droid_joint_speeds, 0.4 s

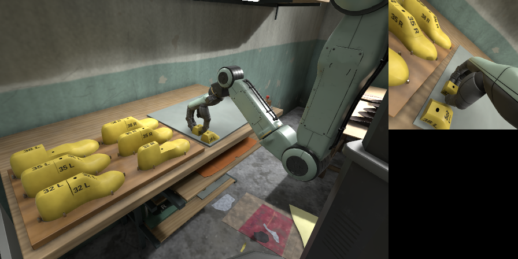R joints -22 -4 129 4 -90 -7, 460 189 30, -2 -2 -100, 87 49 -3, 32, tips 20 29 148, 31 79 150, 8 81 150, -13 49 79. Torso joints 662. Base. Camera -256 448 444, 83 -28 -48, -31 -95 2

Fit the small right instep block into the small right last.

[0.00, 0.10, 0.14, 0.00, -0.24, 0.02, 0.87, 0.003, 0.031, -0.011, -0.002, -0.020, -0.004, 0.001, -0.018, -0.006, 0.000, -0.002, -0.009, 0.000, 0.000, 0.000, 0.000]
